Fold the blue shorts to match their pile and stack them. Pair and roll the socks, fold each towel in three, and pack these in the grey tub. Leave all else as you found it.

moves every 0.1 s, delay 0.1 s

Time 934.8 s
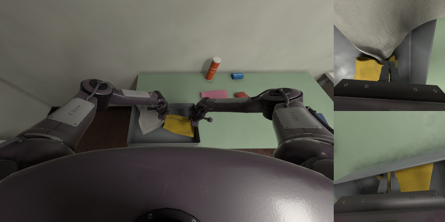C562 R548700330507599516479517404005e591578295 L494697343508597522520477595003e436579306 E500562

R499503489 L499506488503500499500
R499503489 L498505488503500499500
R499503488 L498505489
R499503488 L499505488502500500500
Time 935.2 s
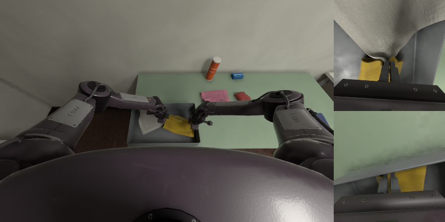C562 R548702326507598516479517404005e592579294 L493700338509596525520473594003e434580305 E500562

R499503488 L499505488503500500500
R499503488 L499505488
R499503488 L499505488502500499500
R499502488 L499505487
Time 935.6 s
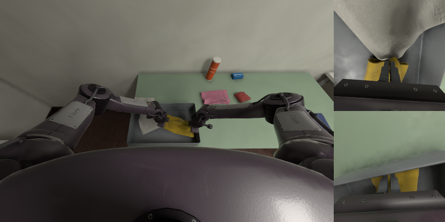C562 R548704321507598516479517404005e593580293 L493702333510595528520470593003e432582304 E500562

R499502487 L499505487
R500502488 L499504488501500500500
R500502490 L499503490
R499501493 L499502493
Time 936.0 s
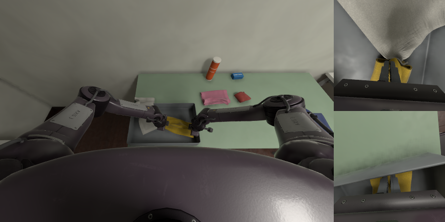C562 R548705316507598516479517404005e594581291 L493704329510595529520469593003e432584303 E500562

hold
L500500498
L500499499
hold
hold
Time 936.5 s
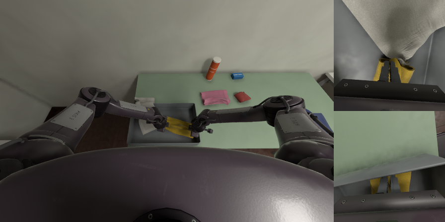C562 R548705315507598516479517404005e594581291 L493704328510595529520469593003e432584303 E500562

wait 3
L499500500
hold
L500499499
hold
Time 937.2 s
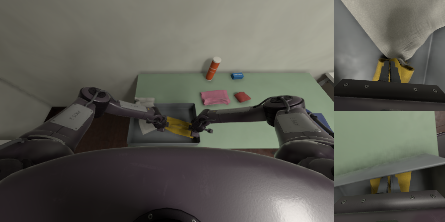C562 R548705315507598516479517404005e594581291 L493704328510595529520469593003e432584303 E500562

R500499498500500500521 L500499499500500500523
R499500497e497499503 L499500498
R499500497 L499500497
R499500496499500500500 L498500496499500500500
R499500495 L498500495
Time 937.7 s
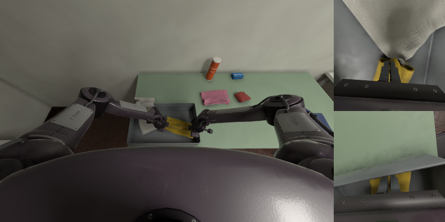C562 R547705315507599515479517404017e594581292 L493705327510595529520470593015e432584303 E500562

R499500495499501500500 L498501495499500500500
R499500496 L499501495499500500500
R499500497499500500500 L499500496499500500500
hold
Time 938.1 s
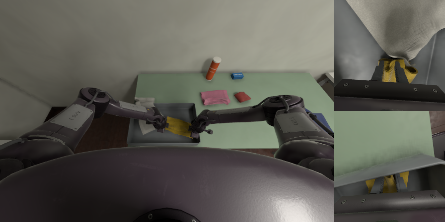C562 R547705313507599514479515403026e594581292 L493705326509596527520471594026e431585302 E500562

hold
R499499499
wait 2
R499499494499500501500 L498500495498500500500
R498500489497500501500 L497500491497500501500e502498501
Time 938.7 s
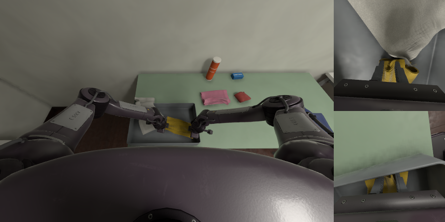C562 R547705313507599513479514403026e594581291 L493705325509596526520472594026e431585302 E500562

R497500485495500501500 L497500487496501501500e502498501
R496499483494499501500 L497500484495501501500
R496498482494499501500 L495498484495500501500
R496495484495500501500 L495495485495500501500
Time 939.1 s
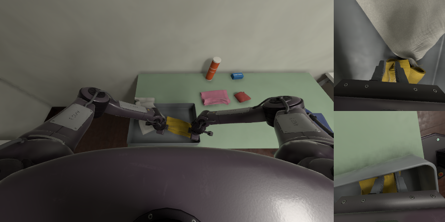C562 R546706306505600505479506402026e594582291 L491706320508598520521479595026e430584302 E500562

R496491486496500501500 L495490487496500501500
R496487488497500501500 L495486488496500501500
R497486492 L495485492496500501500
R497485496 L495485496
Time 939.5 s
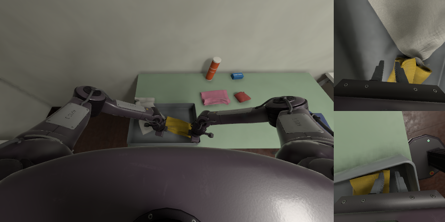C562 R544701301503600500479501402026e597580290 L490701315507599513521486597026e427582303 E500562

R496485499 L495485498498500500500
R497486499 L495485499498500500500
R497486499e500492504 L495485500498500500500e497489504
R497484500 L495485500498500501500
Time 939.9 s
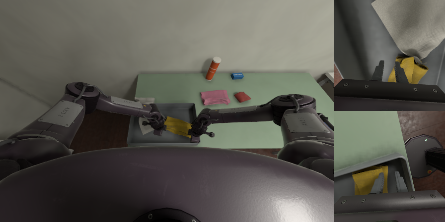C562 R543695300503600500479500402026e598577291 L488695314506599510521489597026e424577305 E500562

R497484500 L495485499498500501500
R498484500 L495484499498500500500
R497483501 L495484500
R498483501 L495483501499500500500
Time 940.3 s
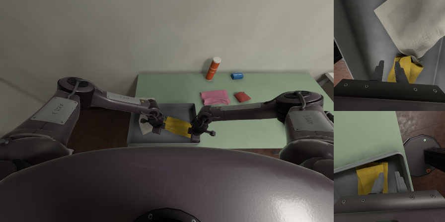C562 R542689301503600500479501402026e600574291 L486688315506600507521492597026e421573305 E500562

R498483501 L495483501
R498482502 L496482501499500500500
R498481503 L495483500
R498481503 L495483502
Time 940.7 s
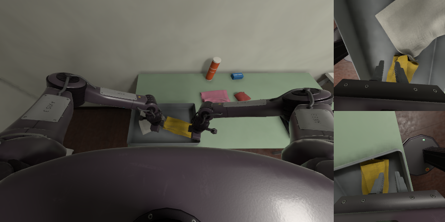C562 R542681302503600500479501402026e601570291 L484681315506600506521493597026e417569306 E500562

R499485502 L496486502
R499490502 L497490501
R499495500 L498495500
L500498499
